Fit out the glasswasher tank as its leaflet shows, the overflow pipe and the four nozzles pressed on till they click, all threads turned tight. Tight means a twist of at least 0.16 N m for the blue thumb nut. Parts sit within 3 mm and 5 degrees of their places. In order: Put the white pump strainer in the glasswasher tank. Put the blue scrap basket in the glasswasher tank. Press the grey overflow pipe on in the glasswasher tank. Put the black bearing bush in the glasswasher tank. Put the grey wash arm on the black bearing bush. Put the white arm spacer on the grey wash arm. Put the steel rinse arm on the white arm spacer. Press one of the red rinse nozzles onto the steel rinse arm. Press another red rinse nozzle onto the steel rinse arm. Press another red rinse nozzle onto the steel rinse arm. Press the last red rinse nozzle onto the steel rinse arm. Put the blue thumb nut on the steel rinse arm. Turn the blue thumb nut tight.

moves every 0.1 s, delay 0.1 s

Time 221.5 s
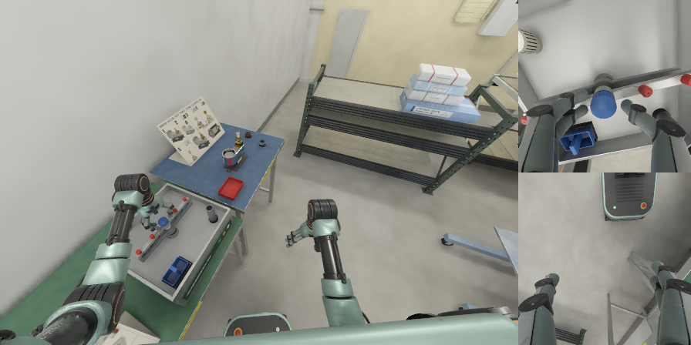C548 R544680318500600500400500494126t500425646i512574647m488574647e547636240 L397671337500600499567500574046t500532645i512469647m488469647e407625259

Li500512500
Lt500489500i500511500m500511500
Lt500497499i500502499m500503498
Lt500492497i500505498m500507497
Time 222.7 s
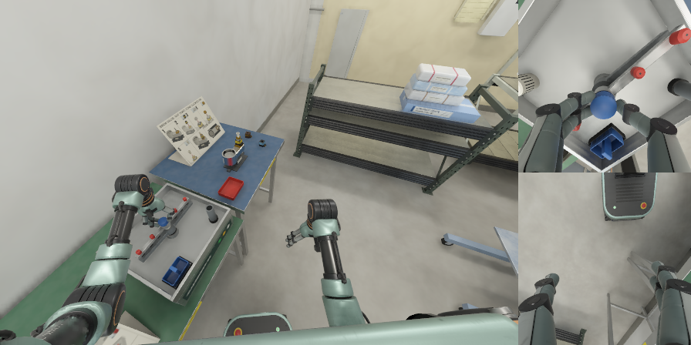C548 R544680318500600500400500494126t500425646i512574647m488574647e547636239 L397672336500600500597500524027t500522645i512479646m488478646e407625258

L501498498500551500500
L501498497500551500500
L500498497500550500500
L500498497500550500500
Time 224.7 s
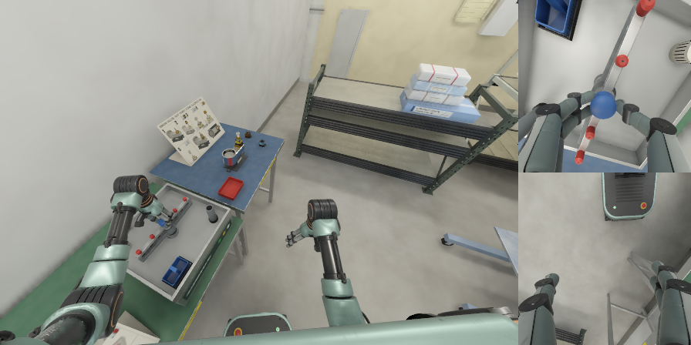C548 R544680318500600500400500494126t500425646i512574647m488574647e547636240 L396672336501600500402500520026t500522645i512479646m488478647e406625258

L499498500500527500500
L500498500500517501500
hold
hold
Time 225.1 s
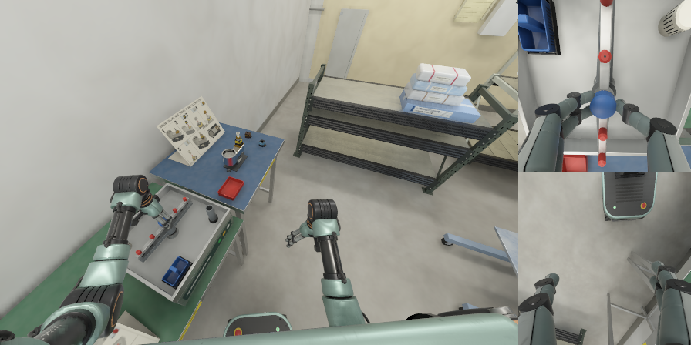C548 R544680318500600500400500494126t500425646i512574647m488574647e547636240 L396672336500600500410500544026t500522645i512478646m488479647e406625258

L499498499500501500500
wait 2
Lt500492498i500507498m500507498
Lt500501500i500501500m500501500
Lt500502500i500499500m500499500
Lt500503500i500498500m500497500
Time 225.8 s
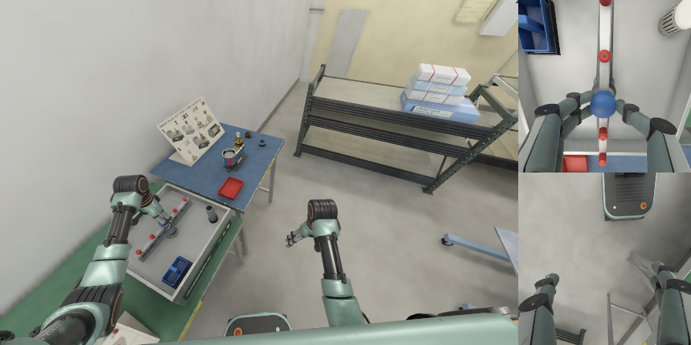C548 R544680318500600500400500494126t500425646i512574647m488574647e547636240 L396672336500600500410500544029t500523645i512477647m488478647e406625258

Lt500503500i500497500m500496500
Lt500508500i500493499m500491499
Li500493499m500491499
Li500495500
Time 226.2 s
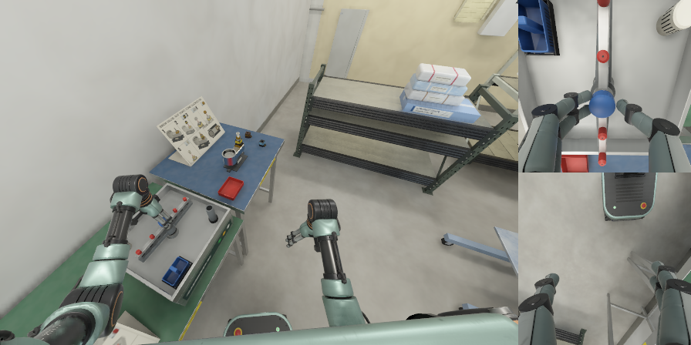C548 R544680318500600500400500494126t500425646i512574647m488574647e547636240 L396672336500600500411500545040t500528645i512472647m488472647e406625258

Lm500498500
hold
hold
L501499499m500501500
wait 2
L501493499t500509500i500492500m500492500
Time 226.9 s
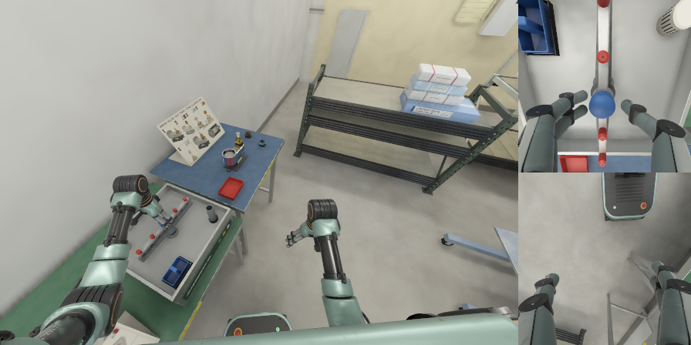C548 R544680318500600500400500494126t500425646i512574647m488574647e547636240 L396672336500600500411500545047t500532645i512468647m488468646e406625258

L500486499t500517500i500484500m500484500
L498478497
L495474494t500510500
L490473489
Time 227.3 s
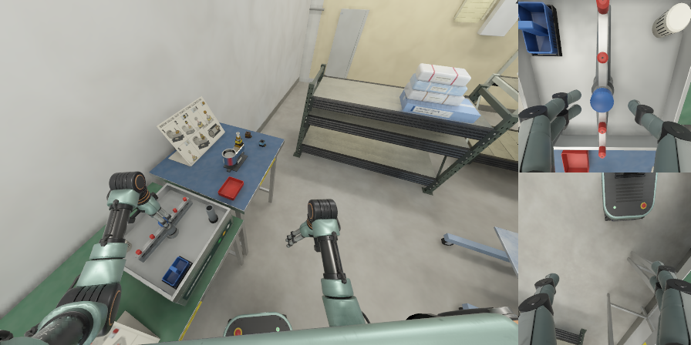C548 R544680318500600500400500494126t500425646i512574647m488574647e547636240 L395665336500600500411500545075t500547645i512455647m488454647e403623258

L485474485
L484478484
L485483486
L490488490
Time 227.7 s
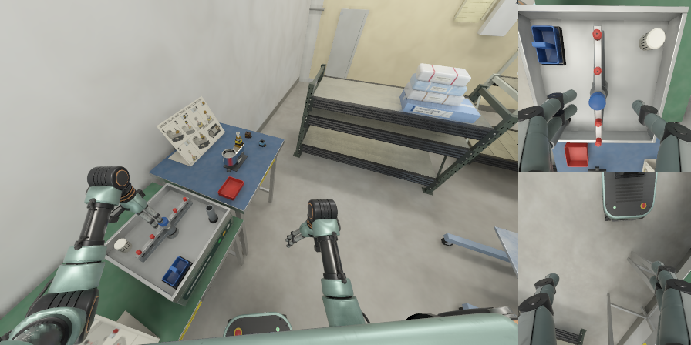C548 R544680318500600500400500494126t500425646i512574647m488574647e547636240 L389655330500600500411500545079t500549645i512453647m488452647e393619253

L495492494
L499496497
hold
L501499499
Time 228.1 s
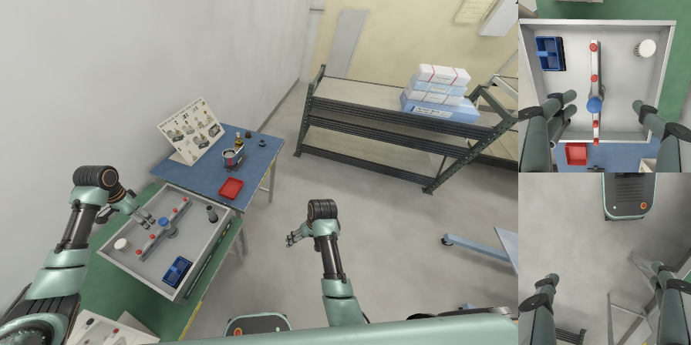C548 R544680318500600500400500494126t500425646i512574647m488574647e547636240 L387653328500600500411500545079t500549645i512453647m488452646e390617252

hold
hold
hold
hold
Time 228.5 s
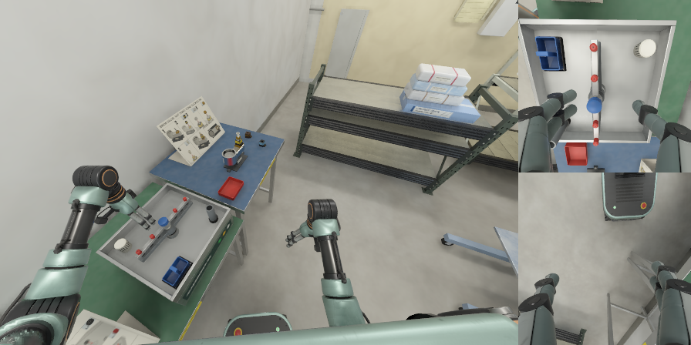C548 R544680318500600500400500494126t500425646i512574647m488574647e547636240 L387653328500600500411500545079t500549645i512453647m488452646e390617252

hold
hold
hold
hold
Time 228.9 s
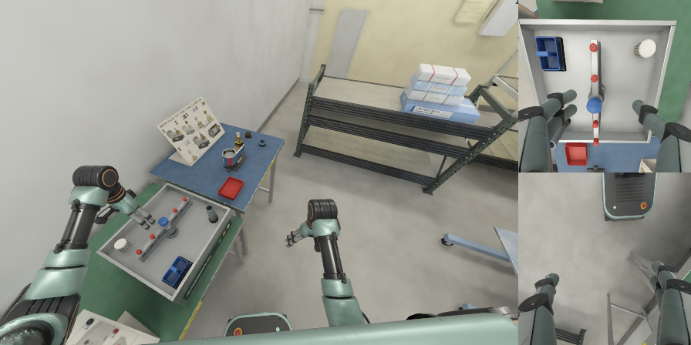C548 R544680318500600500400500494126t500425646i512574647m488574647e547636240 L387653328500600500411500545079t500549645i512453647m488452646e390617252

done
